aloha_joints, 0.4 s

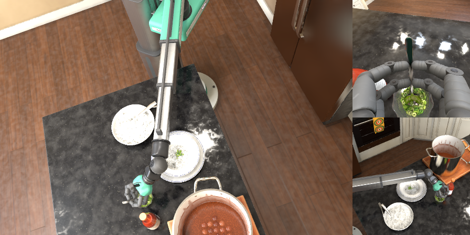R joints 67 223 245 -44 -59 153, 342 -1044 117, -34 -71 -62, -89 45 -2, 4, tips 18 -11 130, 18 9 130, -18 8 131, -18 -9 131. Torso joints 853. Camera 840 -1079 1526, -32 31 -90, 88 46 -15
[1.162, 0.223, 0.245, -0.767, -1.032, 2.679, 0.03, 0.018, -0.011, 0.130, 0.018, 0.009, 0.130, -0.018, 0.008, 0.131, -0.018, -0.009, 0.131, 0.853]

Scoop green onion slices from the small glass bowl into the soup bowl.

[1.163, 0.223, 0.244, -0.765, -1.029, 2.680, 0.00, 0.018, -0.009, 0.129, 0.018, 0.005, 0.129, -0.018, 0.004, 0.128, -0.018, -0.004, 0.129, 0.897]
